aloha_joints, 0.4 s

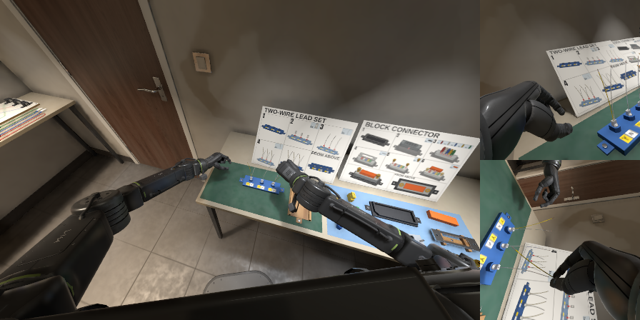R joints 3 51 -33 129 -8 -53 14, 476 -229 176, 56 -38 -73, 73 65 22, 0, tips 13 33 105, 14 46 105, 5 37 61, -9 34 55, -18 33 49. L joints 53 23 -86 56 -4 24 91, 593 -4 97, 3 -69 -73, -73 48 -48, 8, tips 13 -24 105, 13 -54 105, 5 -37 62, -8 -34 55, -18 -33 50. Torso joints 831. Base. Camera 130 -9 696, 63 -7 -77, -11 -99 0
[0.926, 0.402, -1.495, 0.974, -0.069, 0.426, 1.597, 0.10, 0.013, -0.024, 0.105, 0.013, -0.054, 0.105, 0.005, -0.037, 0.062, -0.008, -0.034, 0.055, -0.018, -0.033, 0.050, 0.044, 0.899, -0.578, 2.249, -0.143, -0.925, 0.246, 0.00, 0.013, 0.033, 0.105, 0.014, 0.046, 0.105, 0.005, 0.037, 0.061, -0.009, 0.034, 0.055, -0.018, 0.033, 0.049, 0.831, 0.000, 0.000, 0.000]

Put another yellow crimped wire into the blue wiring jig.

[0.926, 0.402, -1.494, 0.974, -0.069, 0.427, 1.597, 0.11, 0.013, -0.024, 0.105, 0.013, -0.054, 0.105, 0.005, -0.036, 0.061, -0.008, -0.034, 0.055, -0.018, -0.033, 0.050, 0.188, 0.796, -0.846, 2.130, -0.398, -0.807, -0.118, 0.01, 0.012, 0.035, 0.105, 0.014, 0.045, 0.105, 0.005, 0.037, 0.061, -0.009, 0.034, 0.054, -0.018, 0.033, 0.049, 0.831, 0.000, 0.000, 0.000]
